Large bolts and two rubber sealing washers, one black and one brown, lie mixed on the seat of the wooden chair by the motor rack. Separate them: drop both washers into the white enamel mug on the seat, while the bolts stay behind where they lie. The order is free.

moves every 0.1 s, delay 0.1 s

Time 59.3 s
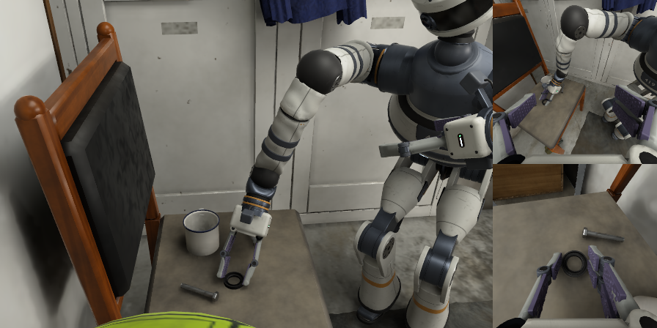C530 R494670426470574440406487531044e537565456 L566577403456548576587502549120e654572374

R500500500500500500490
R500495500500500500490
R500485500
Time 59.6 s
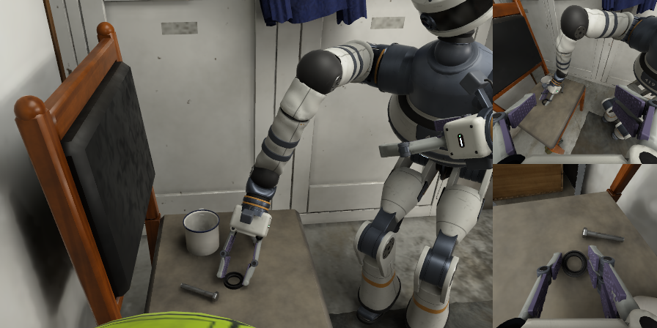C530 R494670426470574440406487531044e537565456 L566577403456548576587502549120e654572374

R498472502500501500500
R496462505500504499500e509465506
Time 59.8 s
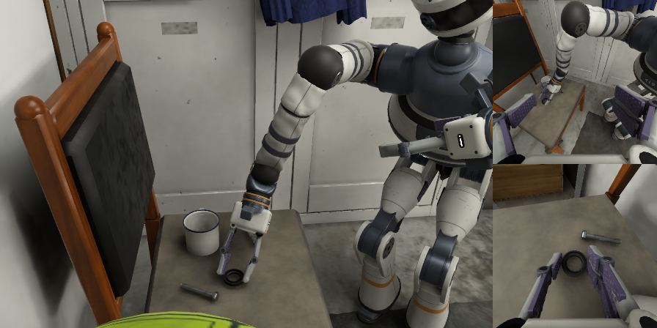C530 R494667426470574440406487531044e537563456 L566577403456548576587502549120e654572374

R492457511500507499500
R488455517500510500500
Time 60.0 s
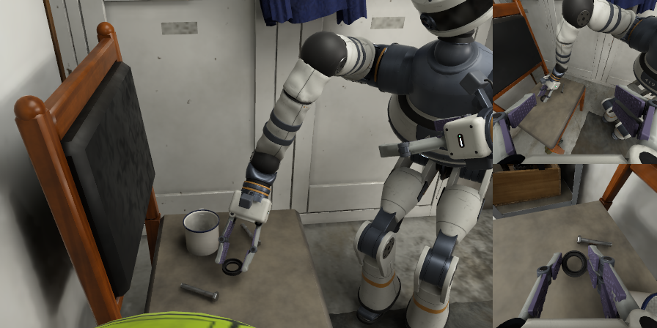C530 R493659428468574441407487535044e539557457 L566577403456548576587502549120e654572374

R482459525500511500500
R477466533500511500500
